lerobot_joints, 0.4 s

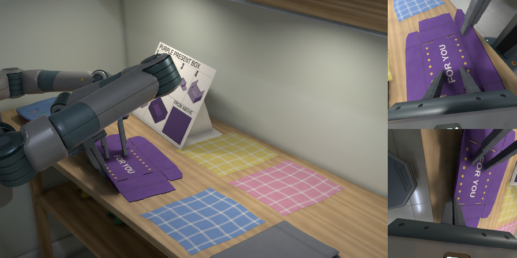R joints 109 16 -110 138 -103 83 50, 450 -72 834, 35 -12 -93, 88 -29 37, 2. L joints 79 31 -81 94 -70 75 -59, 573 23 819, -26 -51 -82, -89 46 0, 50. Torso joints 565. Base. Camera -564 -1524 1754, 64 65 -41, 71 -71 -3
{"right_j1.pos": 109.3, "right_j2.pos": 16.5, "right_j3.pos": -110.5, "right_j4.pos": 137.8, "right_j5.pos": -103.2, "right_j6.pos": 83.1, "right_j7.pos": 49.9, "right_grip.pos": 2, "left_j1.pos": 79.3, "left_j2.pos": 31.3, "left_j3.pos": -80.8, "left_j4.pos": 93.7, "left_j5.pos": -69.5, "left_j6.pos": 74.6, "left_j7.pos": -59.2, "left_grip.pos": 39, "t1.pos": 564.9, "forward.pos": 0.0, "left.pos": 0.0, "turn_left.pos": 0.0}

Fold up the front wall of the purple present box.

{"right_j1.pos": 106.6, "right_j2.pos": 25.5, "right_j3.pos": -106.6, "right_j4.pos": 127.6, "right_j5.pos": -87.3, "right_j6.pos": 75.7, "right_j7.pos": 28.6, "right_grip.pos": 3, "left_j1.pos": 79.0, "left_j2.pos": 31.2, "left_j3.pos": -81.1, "left_j4.pos": 93.8, "left_j5.pos": -69.8, "left_j6.pos": 74.5, "left_j7.pos": -59.2, "left_grip.pos": 39, "t1.pos": 564.3, "forward.pos": 0.0, "left.pos": 0.0, "turn_left.pos": 0.0}
